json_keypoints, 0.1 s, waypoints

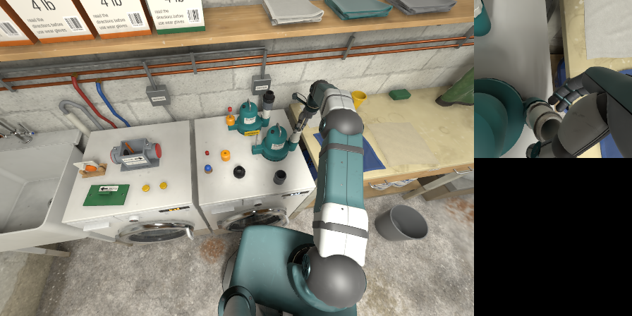R 695 54 144, -56 23 -80, 74 -30 -60, 61, tips 15 8 125, 21 85 125, 4 84 125. Base. Head 15 58. Camera 7 191 879, 51 14 -85, 26 -97 0
{"arm": {"points": [762.5, 27.0, 240.0, 665.2, 66.3, 169.0, 725.2, 41.9, 119.8], "thumb": [15.2, 8.4, 124.7], "index": [21.3, 85.0, 125.5], "middle": [4.0, 84.4, 125.1]}, "base": [0.0, 0.0, 0.000], "head": [0.262, 1.012]}

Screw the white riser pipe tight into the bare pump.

{"arm": {"points": [762.7, 81.2, 240.1, 663.3, 47.6, 169.0, 725.0, 68.4, 119.8], "thumb": [15.3, 8.5, 124.7], "index": [21.1, 85.6, 125.5], "middle": [4.1, 83.7, 125.2]}, "head": [0.260, 1.010]}
